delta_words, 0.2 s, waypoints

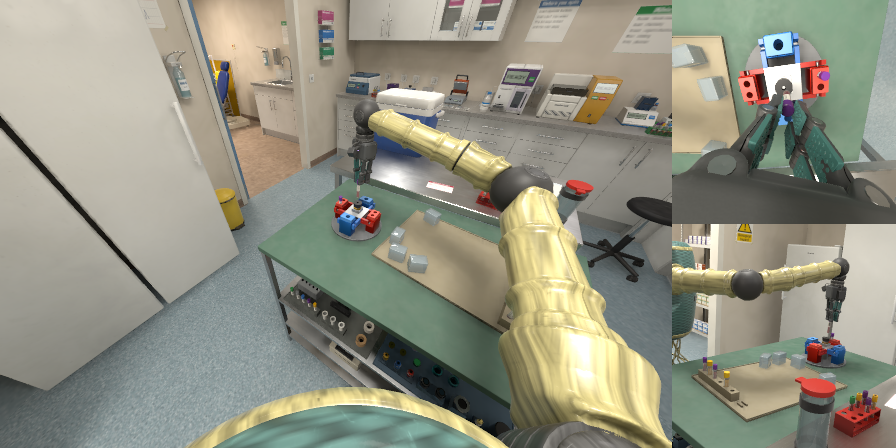R 101 423 788, 1 100 -2, -52 2 85, 15. Base. Head -12 40. Camera 647, 0 64 77, 100 0 0

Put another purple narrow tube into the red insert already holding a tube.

R left 29 up 1 away 23 ccw 5 close 6 B500500500 E500500
